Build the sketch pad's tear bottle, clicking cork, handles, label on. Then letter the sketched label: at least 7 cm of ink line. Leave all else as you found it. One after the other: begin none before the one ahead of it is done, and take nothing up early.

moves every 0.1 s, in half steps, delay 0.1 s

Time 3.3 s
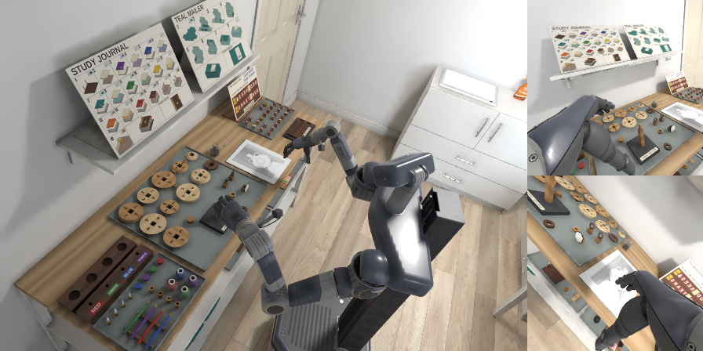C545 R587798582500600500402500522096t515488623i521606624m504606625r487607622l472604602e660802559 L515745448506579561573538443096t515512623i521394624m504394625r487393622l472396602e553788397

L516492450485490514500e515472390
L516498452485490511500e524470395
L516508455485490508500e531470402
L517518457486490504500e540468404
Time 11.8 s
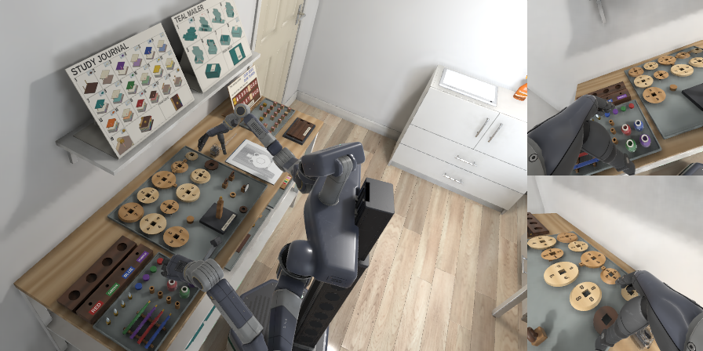C545 R485804584498591459400500504096t515488623i521606624m504606625r487607622l472604602e570791570 L478777410513594531592500462096t515512623i521394624m504394625r487393622l472396602e544762332

R504546498
R503522500
hold
hold
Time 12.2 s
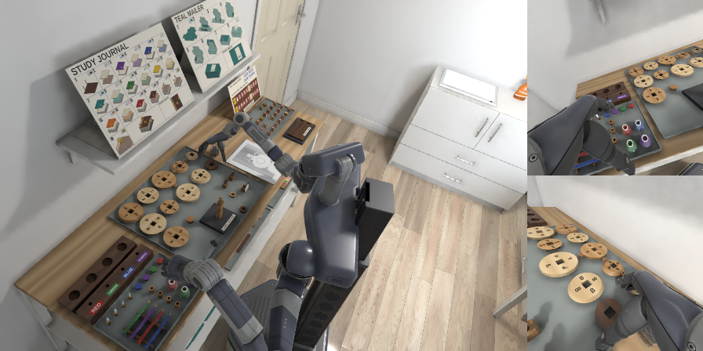C545 R486813584498591459400500504096t515488623i521606624m504606625r487607622l472604602e573796568 L478777410513594532592500462096t515512623i521394624m504394625r487393622l472396602e544761332

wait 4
R500496497
hold
R501498499
hold
hold
Ri499500500m500493500r500499500
Ri497500500m500467494r500480501l501492504
Ri495500500m501444473r501448487l503463506
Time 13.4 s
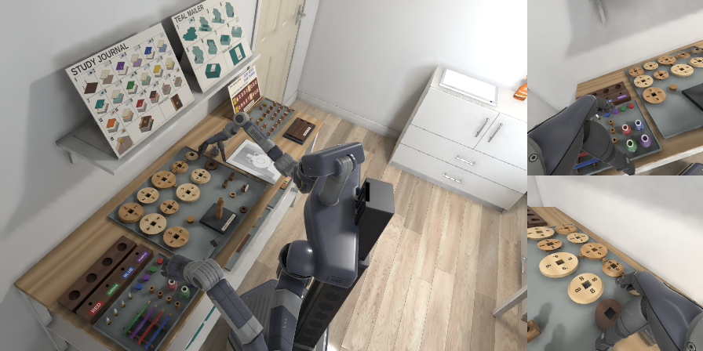C545 R485813584498591459400500504096t515488623i521606624m504605625r487607622l472604602e573796568 L478777410513594532592500462096t515512623i521394624m504394625r487393622l472396602e544761332

Ri495500500m502448456r502436457l507439486
Rm501470460r502456447l507444457
Rm501491477r502484459l505472452
Rm501498492r501498485l501496470
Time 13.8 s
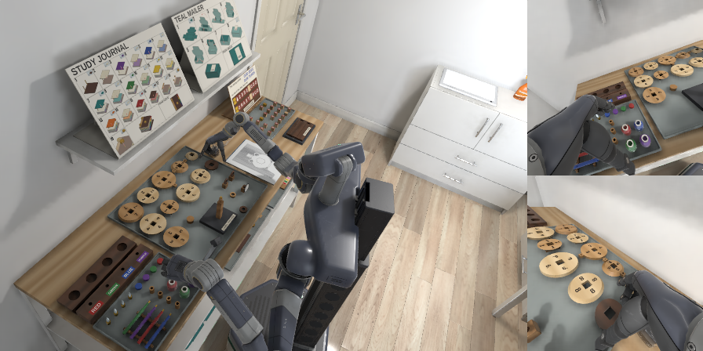C545 R485813584498591459400500504072t515488623i516605624m505545586r489541585l478544591e573796568 L478777410513594532592500462096t515512623i521394624m504394625r487393622l472396602e544761332

Rm501499494r500500498l500501493
Rr500500498l500500498
Rm500500497r500500498l500500498
Rl500500498
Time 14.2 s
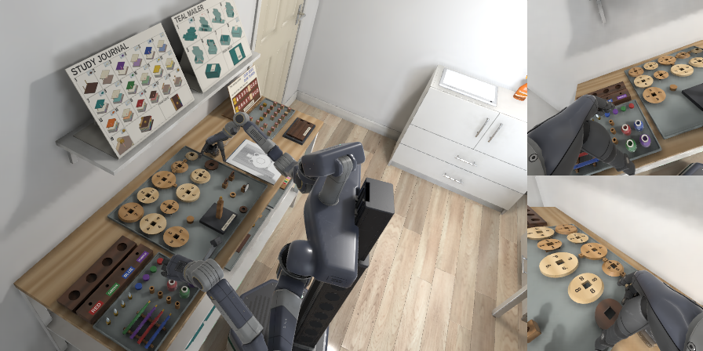C545 R485813584498591459400500504072t515488623i515605624m506543575r490540569l479539562e573796568 L478777410513594532592500462096t515512623i521394624m504394625r487393622l472396602e544761332

Rr500500498
hold
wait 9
R501508501t500505502i500491502
R501518501501502501500
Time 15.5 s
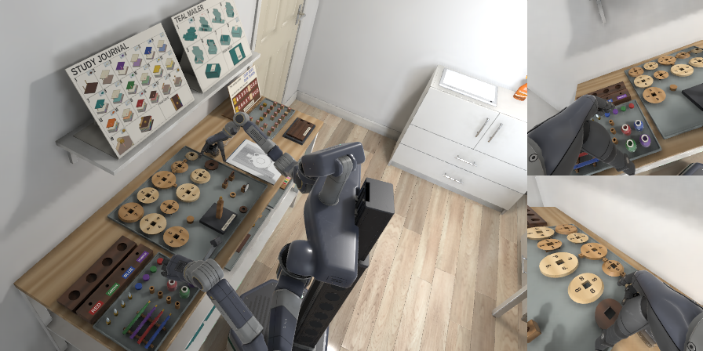C545 R485813584498591459400500504071t515488623i515605624m506543574r490540566l479539560e573796568 L478777410513594532592500462096t515512623i521394624m504394625r487393622l472396602e544761332

R501522499t500504501
R501522499t500504501i500499500
R501524501t500516503i500485502m500500499r500501498l500500499
R501526501499500501500t500503500i500499500m500501500r500501500l500500499
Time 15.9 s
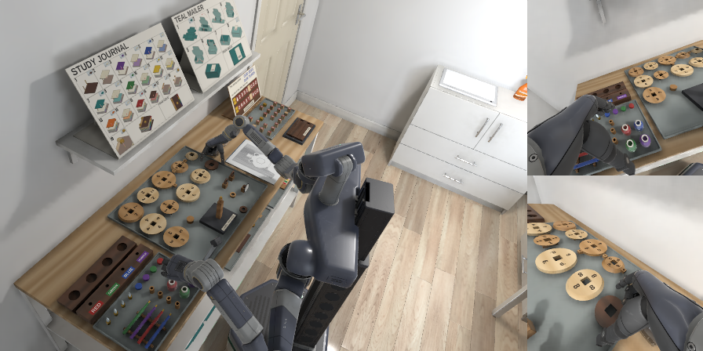C545 R485818584497592460400499505061t515494625i515597626m506543574r490540566l479539560e573798566 L478777410513594532592500462096t515512623i521394624m504394625r487393622l472396602e544761332

R501522499t500513502i500487501m500500499r500501499
R501516499500500500500t501530499i502470497m500500497r500500498l500501498
R503510500t500501500i500499500m500499500r500500501l500500501
Rt500491497i500513498m500500501
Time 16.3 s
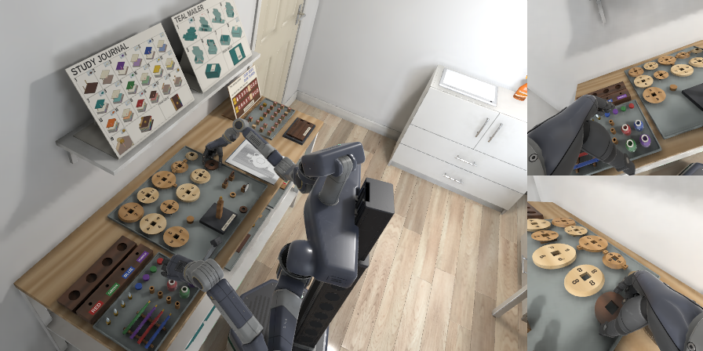C545 R485822584497591459400499505042t516507627i515584627m506544572r490540564l478539558e574800565 L478777410513594532592500462096t515512623i521394624m504394625r487393622l472396602e544761332

Rt499488497i500516498r500500502l500500501
Rt499491498i500511498
Rt500502500i500497500
Rt500506500i500494500
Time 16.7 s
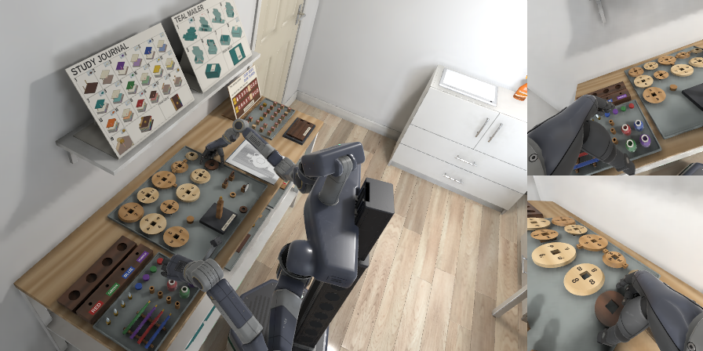C545 R485823584497591459400499505060t515496624i515598625m506544574r490540566l478539559e574801565 L478777410513594531592500462096t515512623i521394624m504394625r487393622l472396602e544762332

Ri500494500
R501498499t500505500i500495500
Rt500505500i500494500
Rt500506500i500494500
Rt500505500i500494500
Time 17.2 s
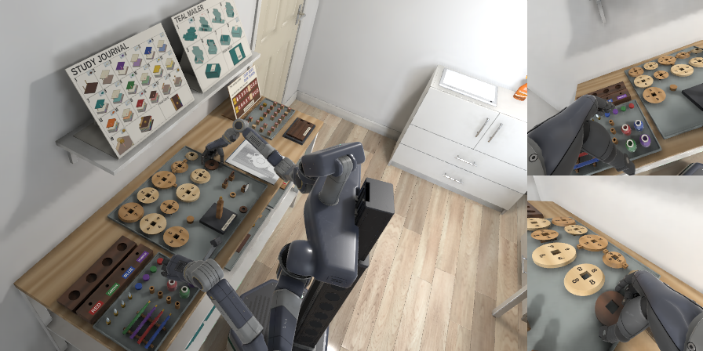C545 R485823584497591459400499505047t515504624i515589625m506544574r490540566l478539559e574801565 L478777410513594532592500462096t515512623i521394624m504394625r487393622l472396602e544761332

Rt500501500i500494500
Rt500504500i500495500r500500499
Rt500510500i500491500m500500497r500500497l501500498
Rt501515500i501488500
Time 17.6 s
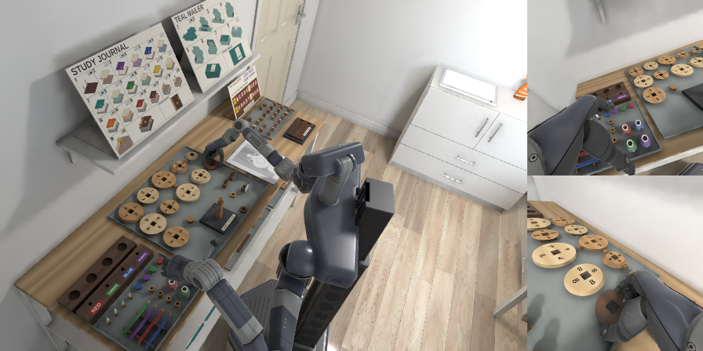C545 R485823584497591459400499505044t515505624i515585625m506544574r490540566l478539559e574801565 L478777410513594532592500462096t515512623i521394624m504394625r487393622l472396602e544761332

Rm500500497r500500497l501501497
Rt501515499i501486499m500500497r500500497
Rm500500497r500500497l501500498
Rm500500497r500500497l500500498
R501496499m500500497r500500497l500500498
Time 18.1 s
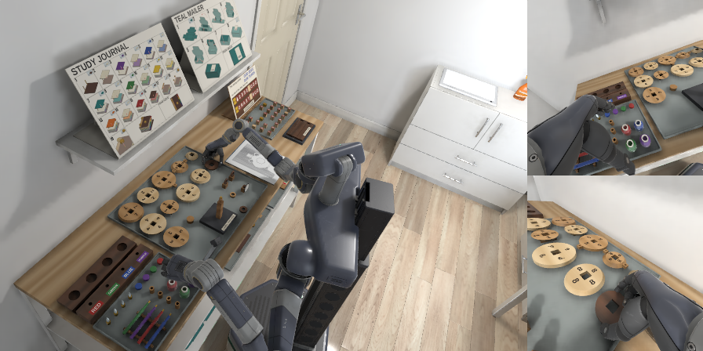C545 R485823584497591459400499505041t515508624i515585625m506544569r490540562l479540556e574801565 L478777410513594532592500462096t515512623i521394624m504394625r487393622l472396602e544761332

R503480497
R505464488m500500497r500501497l500501498
R509450463e510498504
R512442436m500500497l500501498e517506499
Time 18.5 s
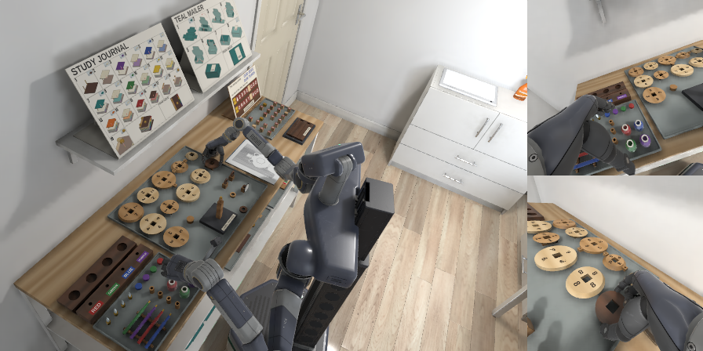C545 R486819583497591459400499505042t515508624i515585625m506544566r490540559l479540553e574800565 L478777410513594531592500462096t515512623i521394624m504394625r487393622l472396602e544761332

R517438418500502500500
R518440411m500501498r499501499l500501499
R519440410
R519440410
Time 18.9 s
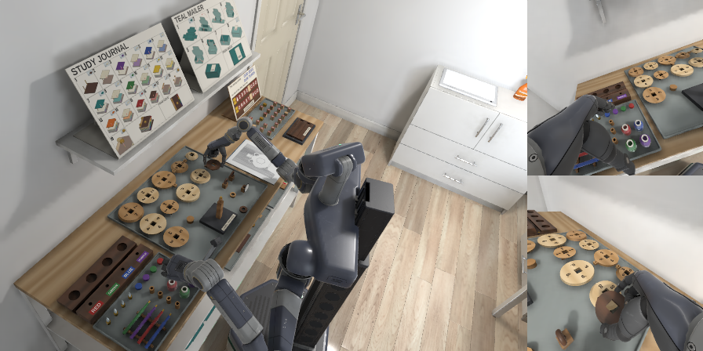C545 R488806567496592460400499506042t515508624i515585625m506544563r490541557l478542552e577802564 L478777410513594532592500462096t515512623i521394624m504394625r487393622l472396602e544762332

R518438411r500501499
R518438411e488488508
R518440411497502500500e482482511
R519442410e474478511
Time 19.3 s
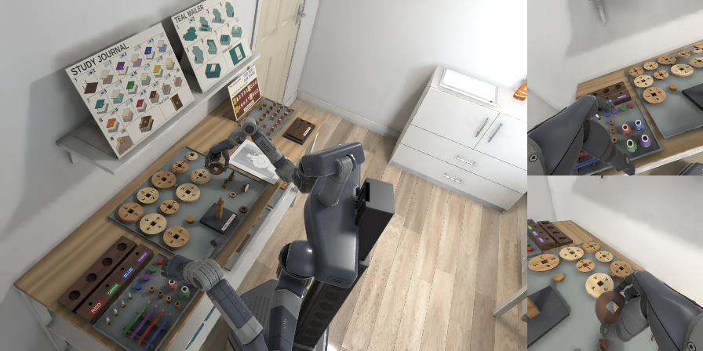C545 R492793547496592460400498507042t515508624i515585625m506545563r490542556l478542551e575802564 L478777410513594531592500462096t515512623i521394624m504394625r487393622l472396602e544761332

R519448407e468478509
R519460404500500500500
R519474401
R520486400500502500500
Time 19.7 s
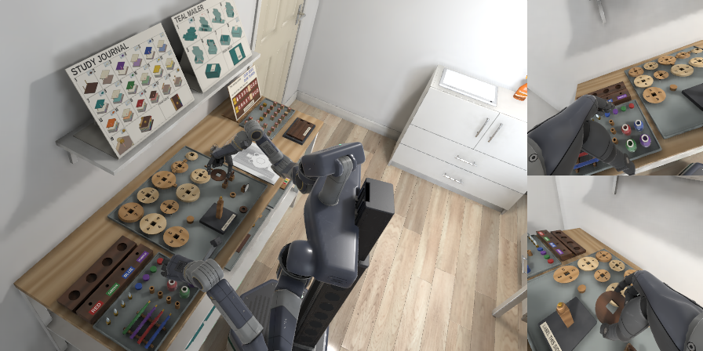C545 R496782526495591460400498508042t515508624i515585625m506545563r490543556l478542551e568797566 L478777410513594531592500462096t515512623i521394624m504394625r487393622l472396602e544761332

R520498405
R518508417e468496490
R513520450
R507524480
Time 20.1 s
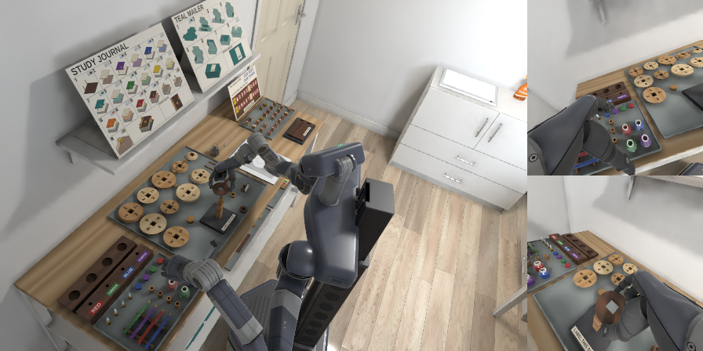C545 R500781506495592460400498509042t515508624i515585625m506545563r490543556l478542551e560795564 L478777410513594532592500462096t515512623i521394624m504394625r487393622l472396602e544762332

R504516496
hold
R501500501
hold
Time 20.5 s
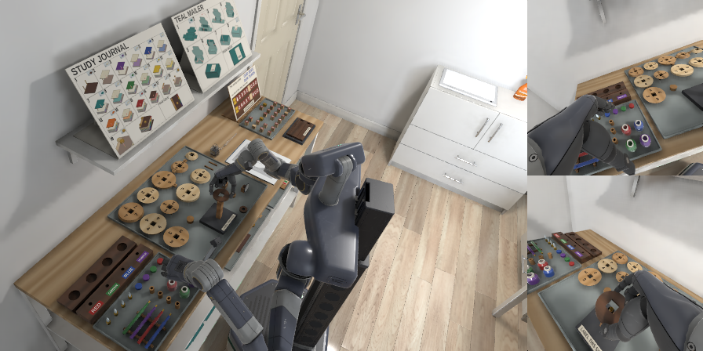C545 R500785503495591460400498509042t515508624i515585625m506545563r490543556l478542551e561798563 L478777410513594532592500462096t515512623i521394624m504394625r487393622l472396602e544762332

hold
hold
R501500501
R502500504
R503500503
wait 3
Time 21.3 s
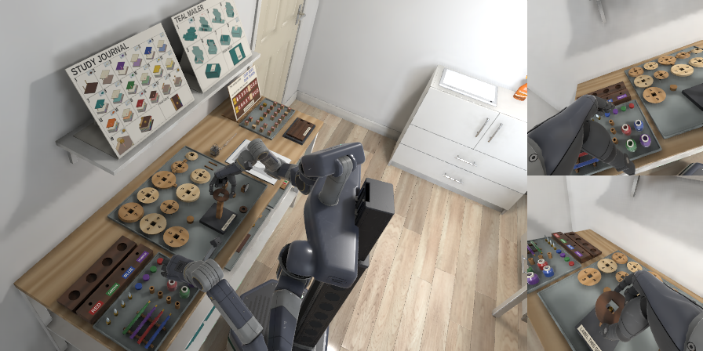C545 R500785503495591460400498509042t515508624i515585625m506545563r490543556l478542551e561798563 L478777410513594532592500462096t515512623i521394624m504394625r487393622l472396602e544762332

R501514499
R501528499
R501534499
R503530500
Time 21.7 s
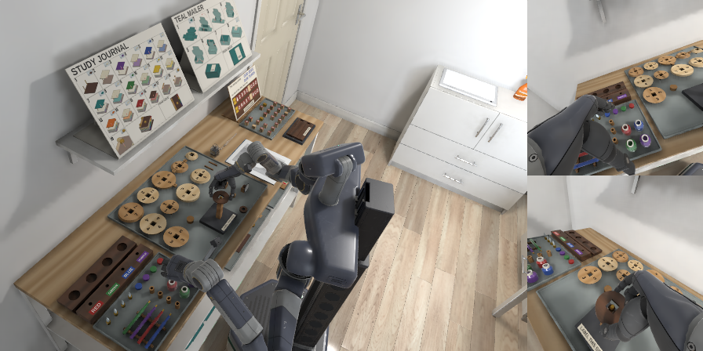C545 R500789503495591460400499509042t515508624i515585625m506545563r490543556l478542551e563801561 L478777410513594532592500462096t515512623i521394624m504394625r487393622l472396602e544762332

R503518500
hold
hold
hold
R501506501500498500500
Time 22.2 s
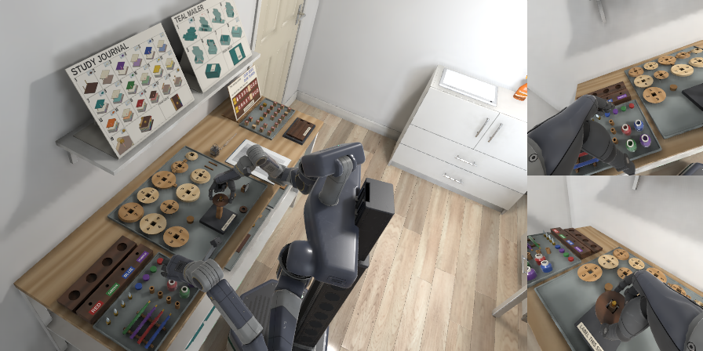C545 R500793503495591460400498509042t515508624i515585625m506545563r490543556l478542551e566805559 L478777410513594532592500462096t515512623i521394624m504394625r487393622l472396602e544762332

R501512501
R501516501
R503520500
R503532500
